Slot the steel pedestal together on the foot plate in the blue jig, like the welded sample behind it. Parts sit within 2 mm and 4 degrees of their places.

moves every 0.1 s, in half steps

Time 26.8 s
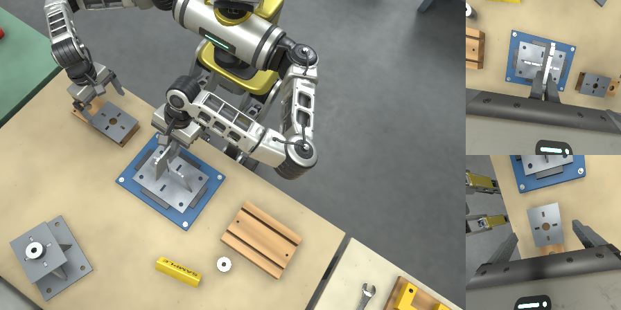C568 R430749382525595483444500417110e396720456 L478733342481595474418499557006e552697326

L500504502498500500500
hold
hold
hold
L500506498
L500514498498500500500
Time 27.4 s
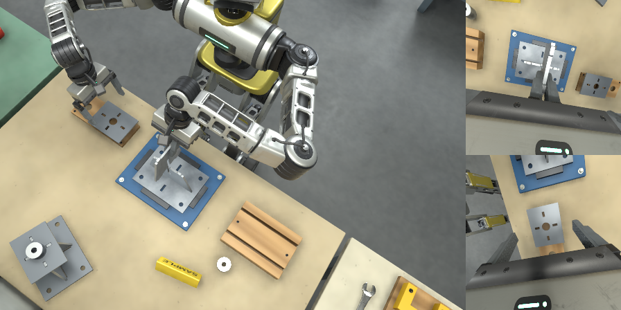C568 R430749382525595483444500417110e396720456 L478734342481595474417499556006e552697326

L502522498
L500524500
L500536500
L500548500
L502556500
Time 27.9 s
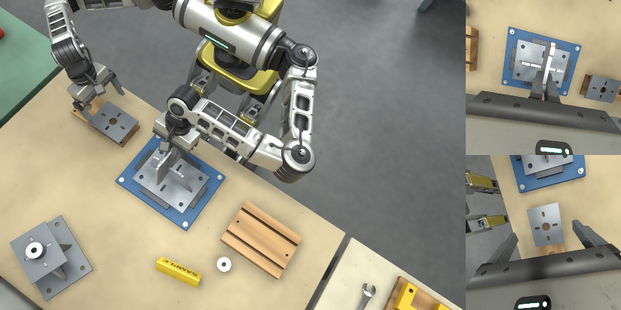C568 R430749382525595483444500417110e396720456 L478742342481594473417500556006e552702325

L500558502
L500552502
L500542500
L500526500
L500512500
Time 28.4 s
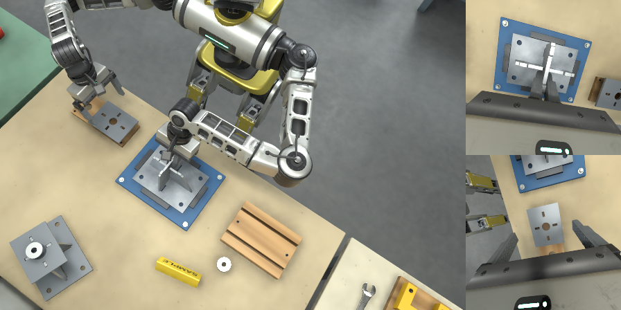C568 R430749382525595483444500417110e396720456 L478757342481595473417500556006e553709325

L500504500
hold
hold
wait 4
L500498502
L500500502
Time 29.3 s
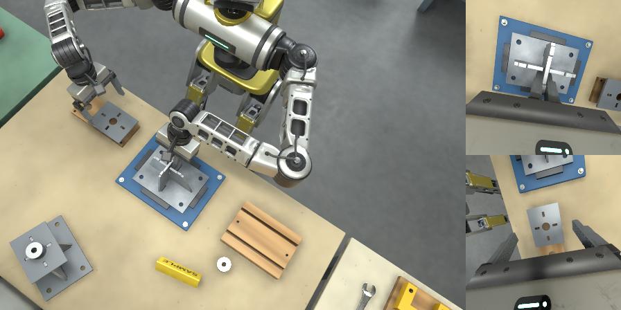C568 R430749382525595483444500417110e396720456 L478758342481595473417500556006e553710325

L500502502
L500502502
L500502502
L500502500
L500504500
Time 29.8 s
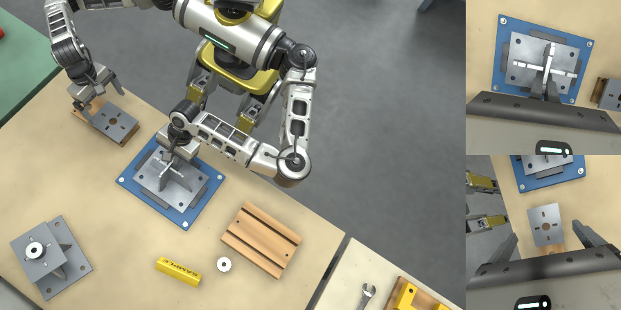C568 R430749382525595483444500417110e396720456 L478759342481594473417500556006e553711325

L500504500
L500504500
L500504502
L500502502
hold
L500500500
hold
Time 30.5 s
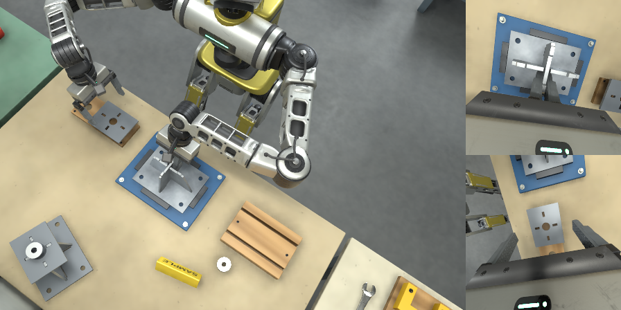C568 R430749382525595483444500417110e396720456 L478761342481594473417500556006e553711325

L500502500500500500530
hold
hold
hold
L502498502
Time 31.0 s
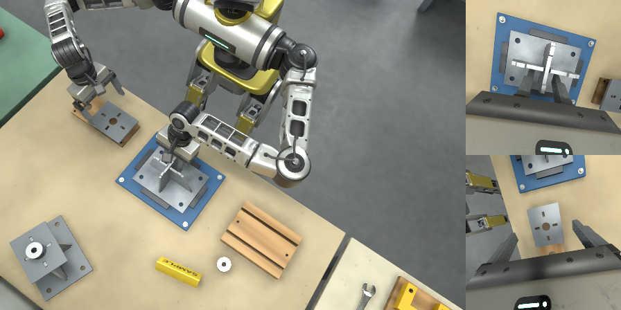C568 R430749382525595483444500417110e396720456 L478761342481594473417500556036e553711325

L505486503
L506468509
L511444516
L515428518
L524426500
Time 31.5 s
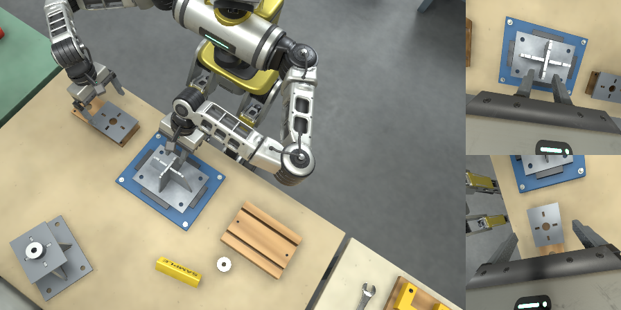C568 R430749382525595483444500417110e396720456 L480750345481594473417500556036e553706325

L534436476500502500500
L539464443
L540492416498504500528e577502499
L540506406498504500500e580506502
L542508405498504502500
